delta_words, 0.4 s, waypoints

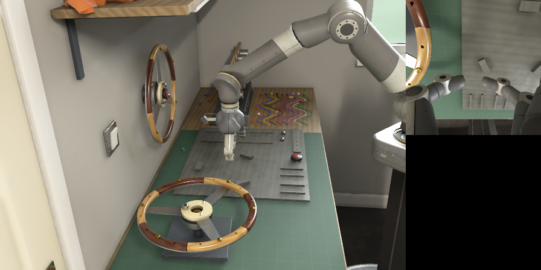R 62 714 1336, 0 100 3, 17 -3 98, 27, tips 0 -26 158, 30 125 157, 0 24 160, -30 125 157. Base. Camera 879, -2 43 90, 100 6 0

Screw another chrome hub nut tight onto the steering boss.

R right 63 down 7 away 101 ccw 37 close 1t500500500i500500500m500500500r500499500 B500500500
